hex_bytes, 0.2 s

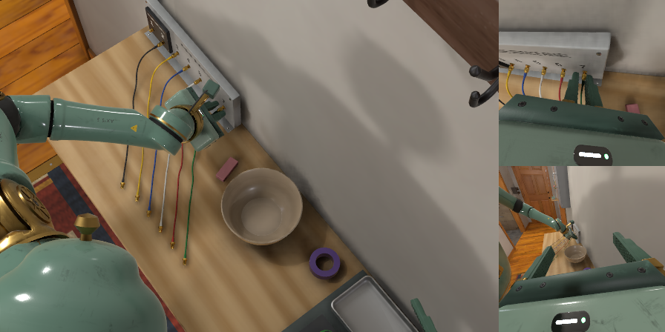R 167 1024 239, -34 7 94, 91 -21 35, 110. L -74 1300 731, 37 72 59, 56 33 -76, 13. Camera 1344, -1 91 43, 100 1 0

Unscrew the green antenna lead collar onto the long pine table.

7FF8027FF80180080000083E80B7B68018007FFE3B
